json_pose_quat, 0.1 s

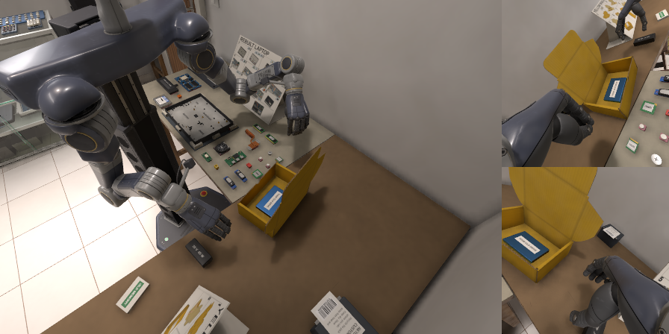R 376 -163 119, 3 20 -98, 100 2 4, 68, tips 15 5 124, 21 89 125, 4 88 125, -12 89 122, -28 90 109. L 437 256 186, 8 -11 -99, -59 80 -14, 0, tips 14 -40 124, 22 -49 125, 4 -49 125, -12 -51 122, -28 -53 109. Base. Camera 648 -389 805, -32 53 -78, 87 50 -2
{"right": {"position": [0.376, -0.163, 0.119], "rotation": [0.058, -0.694, -0.712, -0.084], "gripper": 0.068, "thumb": [0.015, 0.005, 0.124], "index": [0.021, 0.089, 0.125], "middle": [0.004, 0.088, 0.125], "ring": [-0.012, 0.089, 0.122], "little": [-0.028, 0.090, 0.109]}, "left": {"position": [0.437, 0.256, 0.186], "rotation": [0.022, -0.313, 0.947, -0.066], "gripper": 0.000, "thumb": [0.014, -0.040, 0.124], "index": [0.022, -0.049, 0.125], "middle": [0.004, -0.049, 0.125], "ring": [-0.012, -0.051, 0.122], "little": [-0.028, -0.053, 0.109]}, "base": [0.000, 0.000, 0.000]}

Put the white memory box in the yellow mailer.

{"right": {"position": [0.354, -0.209, 0.112], "rotation": [0.060, -0.695, -0.712, -0.083], "little": [-0.028, 0.091, 0.109]}, "left": {"position": [0.437, 0.256, 0.185], "thumb": [0.015, -0.044, 0.123], "index": [0.021, -0.051, 0.125], "middle": [0.004, -0.050, 0.124], "ring": [-0.013, -0.051, 0.122]}}
